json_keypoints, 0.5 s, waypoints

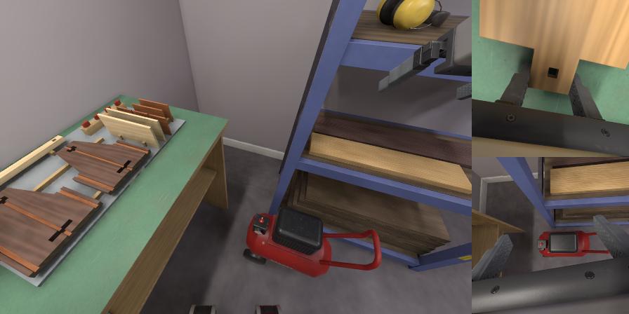R 391 -312 319, 61 -11 -79, -18 -98 0, 110. L 138 572 23, -17 6 -98, 36 93 0, 50. Base. Head 0 49. Camera 118 0 457, 66 0 -75, 0 -100 0
{"right": {"points": [318.0, -299.5, 413.6, 402.2, -248.2, 319.3, 379.2, -376.1, 318.7]}, "left": {"points": [158.3, 564.5, 141.5, 150.6, 604.4, 23.3, 125.3, 539.5, 23.6]}, "base": [0.0, 0.0, 0.000], "head": [0.000, 0.851]}

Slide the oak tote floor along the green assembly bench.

{"right": {"points": [318.2, -299.6, 413.5, 402.4, -248.3, 319.2, 379.4, -376.2, 318.6]}, "left": {"points": [173.8, 561.5, 141.5, 164.0, 596.6, 23.3, 142.8, 540.9, 23.5]}, "base": [0.1, 0.0, 0.000]}
